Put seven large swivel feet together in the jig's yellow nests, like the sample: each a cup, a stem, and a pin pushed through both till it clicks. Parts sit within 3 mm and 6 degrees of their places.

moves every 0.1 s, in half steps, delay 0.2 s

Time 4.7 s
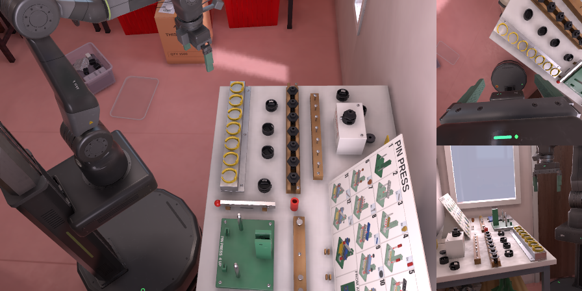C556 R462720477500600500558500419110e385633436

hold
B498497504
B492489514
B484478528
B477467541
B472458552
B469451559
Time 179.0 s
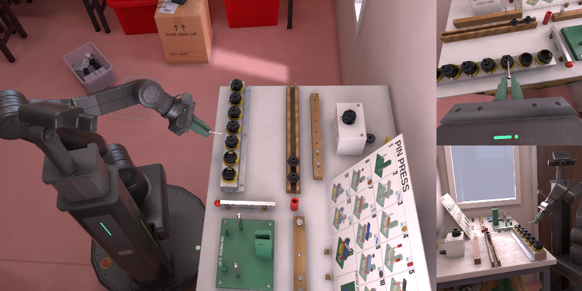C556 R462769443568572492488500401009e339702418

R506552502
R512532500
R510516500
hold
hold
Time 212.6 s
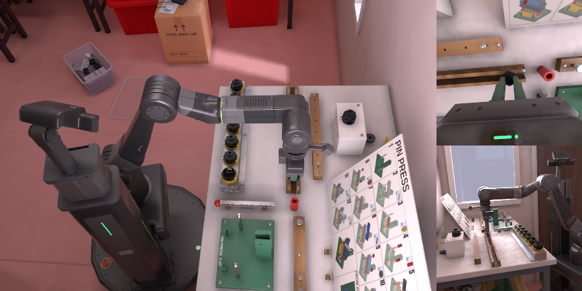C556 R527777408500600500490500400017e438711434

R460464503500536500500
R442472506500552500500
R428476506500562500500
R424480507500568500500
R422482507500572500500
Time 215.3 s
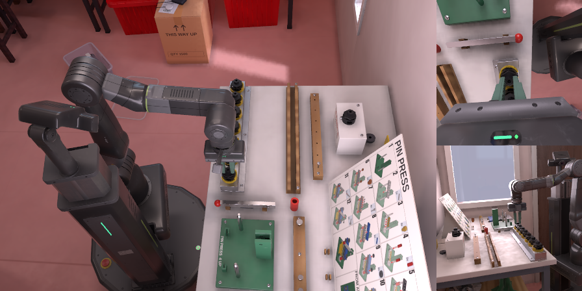C556 R479773412500600500400500510017e392694438

R498500500
R498500500498500500510
hold
hold
hold
R498496502
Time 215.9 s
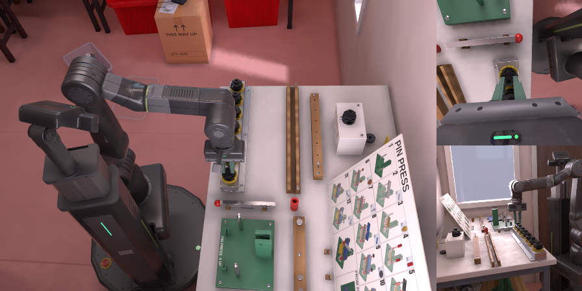C556 R479773412500600499400500510025e392694438

R500482502502500500500
R508468502504502500496
R536470503512506498500
R568480508522512497500
R596492509532518495500
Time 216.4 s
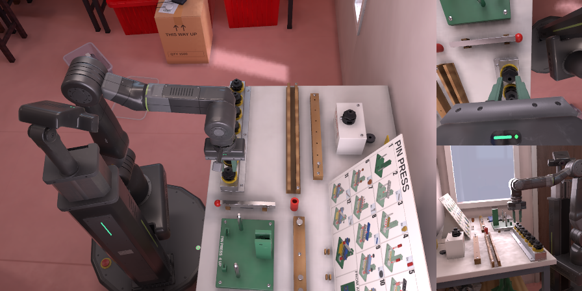C556 R481769412500600502401500511027e395694438

R610502510536520493500
R616506510538520491500
R618506510538522489500
R618506510537522485500
R616506512537522483500
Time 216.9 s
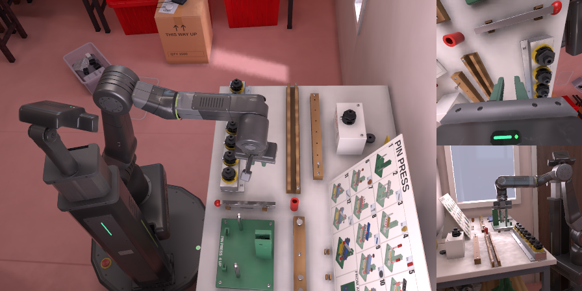C556 R512768415510594534404499529023e420702430

R616506512537522483500
R612506512535522483500
R596510509529520483500
R574512507522514485500
R544516506514508492500
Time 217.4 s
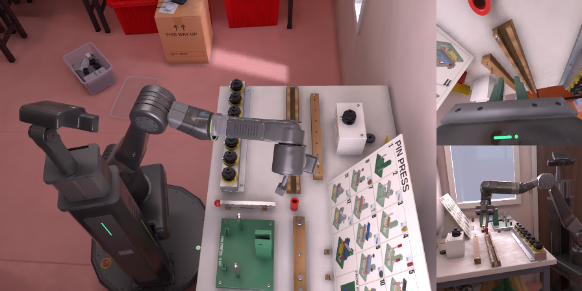C556 R539770417528578556411499546023e439713422

R518520503506506496500
hold
R498502502500500498500
hold
hold
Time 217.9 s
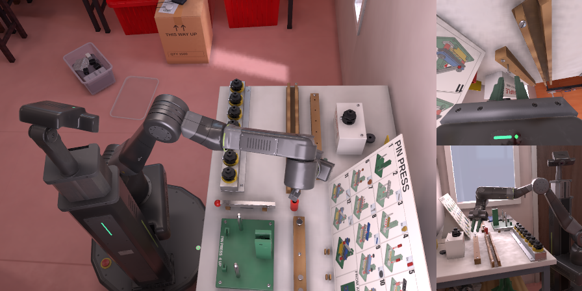C556 R548774418535571561414500551023e442716421

R498508502
R500518504
R500516504
R498506502500500500478
hold
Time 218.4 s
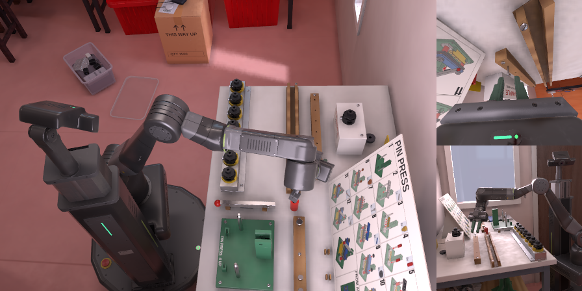C556 R548777418535571561414500550023e443716420

hold
hold
hold
hold
R498496502
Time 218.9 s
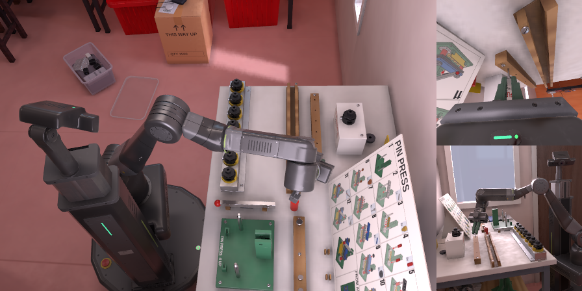C556 R548778418535571561414500550009e443716420

R498480502
R496460502
R492452500498496500500
R484458501494490502500
R470470501486482506500
R454480502480472511500
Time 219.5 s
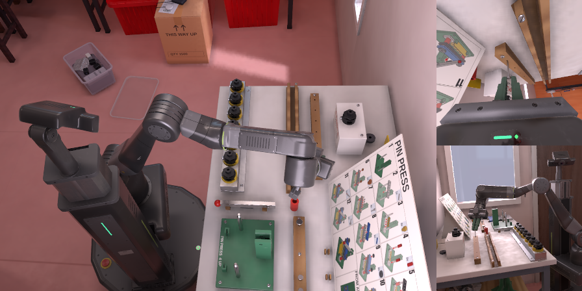C556 R547770418534572561413500549009e442715421

R436488500470460511500
R424496499464452511500
R418496499460448509500
R418496499458448505500
R416496499458448501500
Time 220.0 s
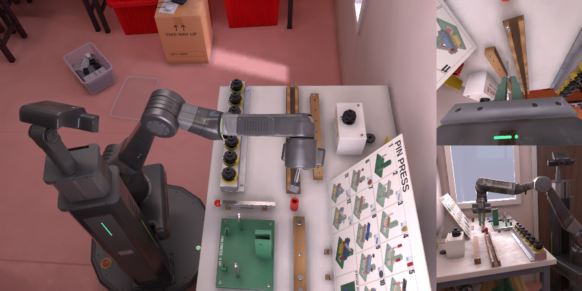C556 R532766417509587548402501517009e439712426

R416496497458448497500
R416498497458446493500
R416498499460446491500
R416496499460448487500
R418496499461448481500
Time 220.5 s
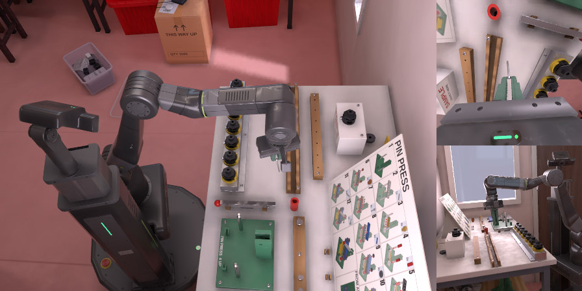C556 R510766416497599512405501469009e420701436

R418496499465448477500
R418496497467450475500
R418496497471450473500
R418496499473448471500
R418496499477448467500
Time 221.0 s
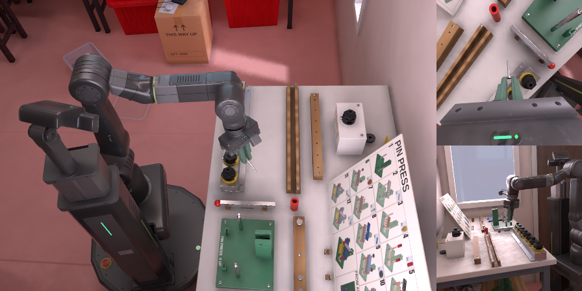C556 R489765415519597483431501428009e384693440

R418498499481450465500
R418500497485450463500
R422506497487452464500
R434520498491460470500
R452536500495470478500
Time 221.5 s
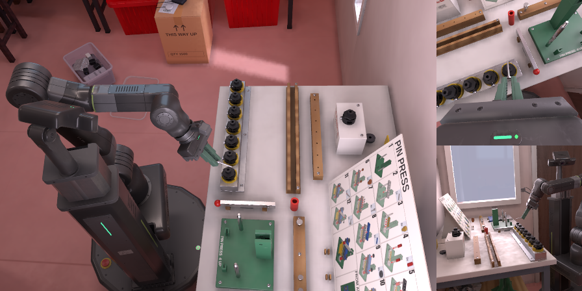C556 R465765414561578486477501403009e342699441

R476554501498484488500
R494564500498494496500
R508552500
R512532500500500500500
R508514500
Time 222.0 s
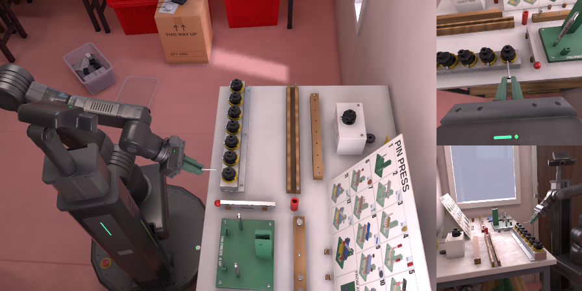C556 R459778414570571494491500400009e337701446

hold
hold
hold
hold
R502500500
R504500500
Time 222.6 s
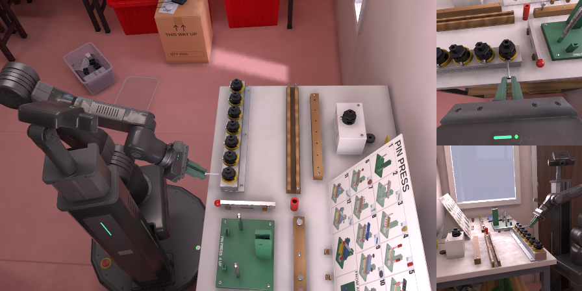C556 R460780413570571494491500400009e339700446

hold
hold
hold
R502502502
R504504500
R510504500
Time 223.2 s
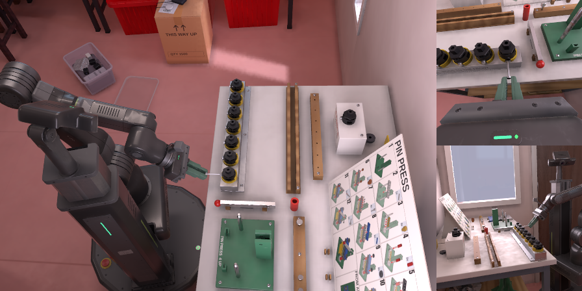C556 R461781413570571494491500400009e340700446

R514500500
R516500499
R516498499
R512498500
hold
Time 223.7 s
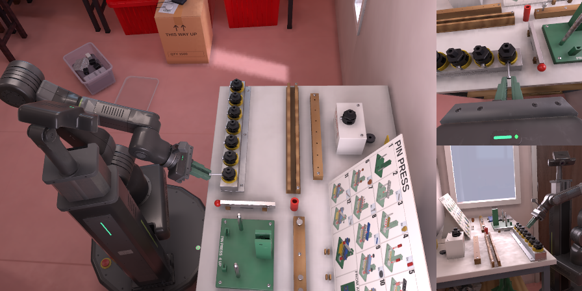C556 R464781413570571494491500400009e345698445

hold
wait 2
R512500500
R526498499
R532498499
R530498497500500500510
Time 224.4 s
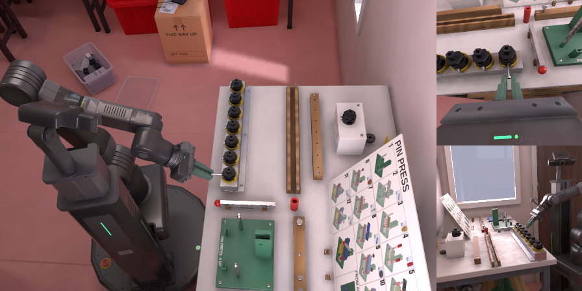C556 R466781413570571494491500400009e348697444

R522498497500500498507
hold
hold
hold
hold
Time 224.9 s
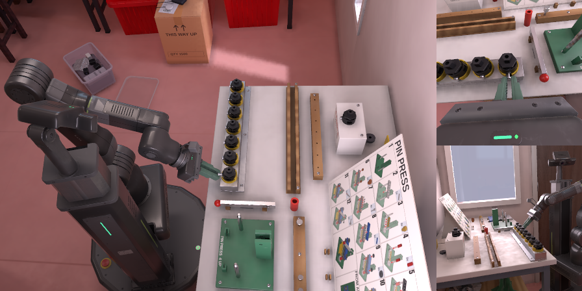C556 R471781412570571494491500400016e353696444

R498498502
R488498502
R480500503
R482500503
R488500502
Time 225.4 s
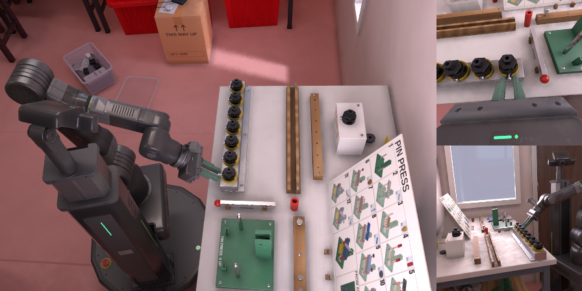C556 R470780412570571494491500400016e350697444

hold
hold
R500500502500500500484
hold
R500498500
hold
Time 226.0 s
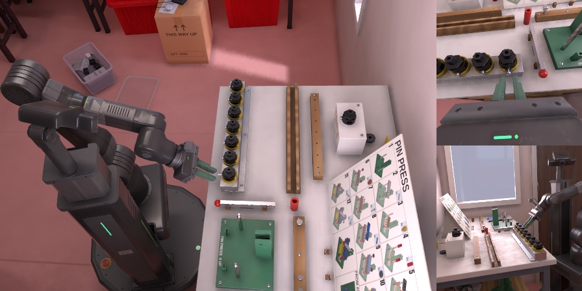C556 R468781413570571494491500400016e348697444

hold
hold
R502500502
R508500502
R514500500
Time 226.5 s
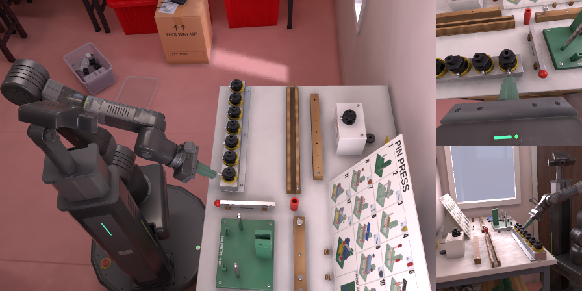C556 R468780413570571494491500400000e349697444

R516500497
R518498497
R520500499
R518500499
hold
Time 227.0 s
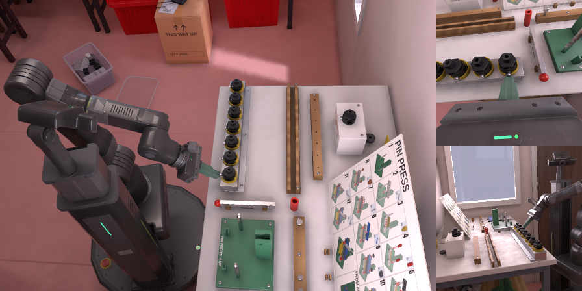C556 R471781412570571494491500400000e352696444

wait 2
R506498500
R502498502498500498515
hold
R502500500
hold
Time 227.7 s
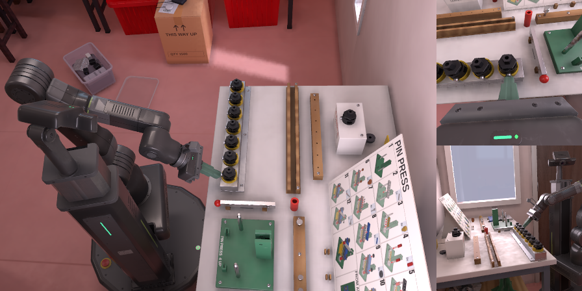C556 R471781412570571493491500400000e352696443

hold
hold
hold
R500500502
R502500502500500500485
hold
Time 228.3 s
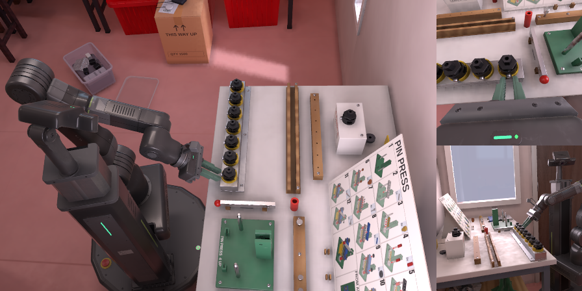C556 R471781412570571493491500400015e353696443

hold
hold
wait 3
R496498500
hold
R496500502
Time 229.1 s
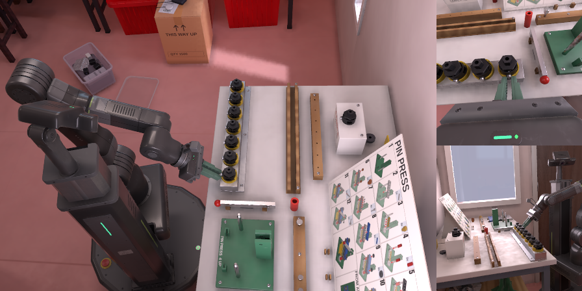C556 R471781412570571493491500400009e352696443

hold
hold
R496500500500500500510
R496500500500500500507
hold
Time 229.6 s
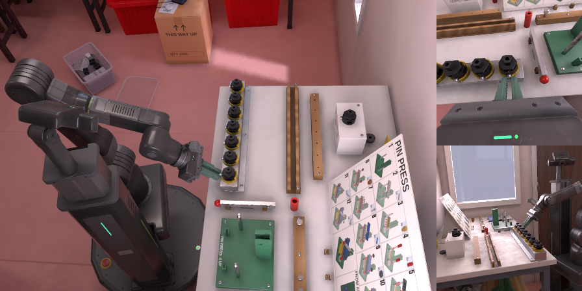C556 R471780412571571493491500400009e352696443

hold
hold
R500500502
R492494502
R478484503
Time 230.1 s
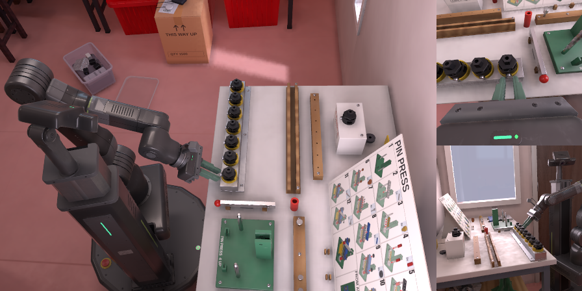C556 R471781412571571493491500400016e352696444

R476464505
R486438508500500504500
R507428522502500514540
R524438545503500528540
R536452565503500542540
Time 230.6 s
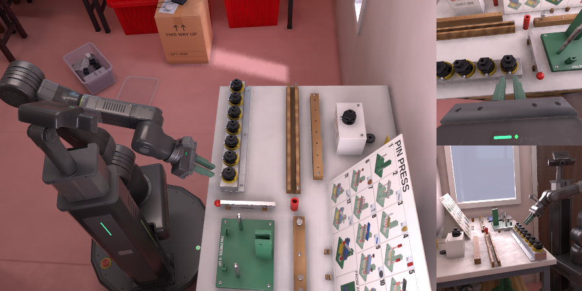C556 R467771414569572493491500400016e343699443

R543458579506500550540
R543462579506500550540
R537468573506498546535
R528476557505498536500
R519484539505500524500
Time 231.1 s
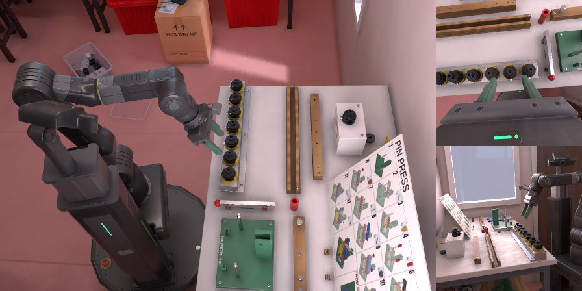C556 R476758431536593496490499400056e366693438

R509492522502500512500
R502496510
hold
hold
hold
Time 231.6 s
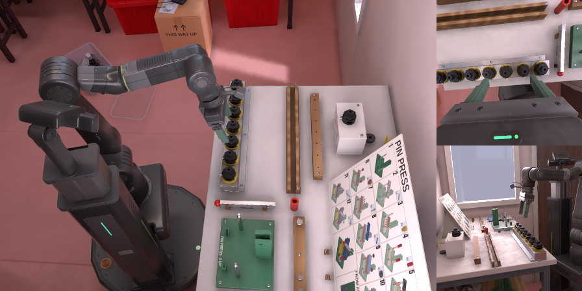C556 R480755439521598498491500400090e375693439

hold
hold
hold
hold
R498500500
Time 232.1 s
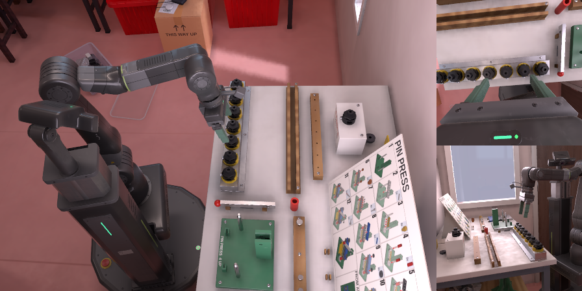C556 R480755439521598498491500400090e375693439

hold
hold
hold
hold
hold
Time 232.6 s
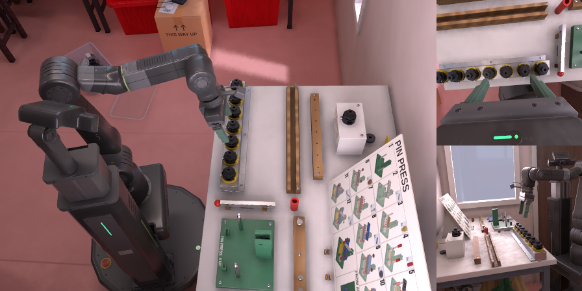C556 R480755439521598498491500400090e375693439

done
